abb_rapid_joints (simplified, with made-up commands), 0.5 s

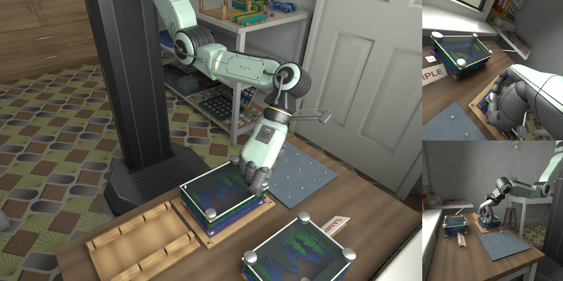R joints -10 34 63 -36 -91 79, 731 -8 790, 0 0 -100, 31 -95 0, 14, tips 19 33 128, 27 79 131, 8 54 84, -13 50 74. Torso joints 614. Base. Camera 1057 -388 1304, -65 45 -61, 57 82 1
MoveAbsJ [-9.7,34.2,63.2,-36.4,-90.8,79.1], v10, fine, tool0;
g_MoveTo 14.0;
Set_thumb [19.1,33.5,128.4];
Set_index [26.7,79.0,130.7];
Set_middle [8.2,54.2,84.1];
Set_ring [-13.4,50.2,74.0];
Set_torso [614.5];
Set_base [0.0,0.0,0.0];

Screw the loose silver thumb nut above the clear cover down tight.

g_MoveTo 0.0;
Set_thumb [11.6,45.8,127.5];
Set_index [34.0,65.4,128.8];
Set_middle [8.2,54.2,84.3];
Set_ring [-13.4,50.2,73.3];
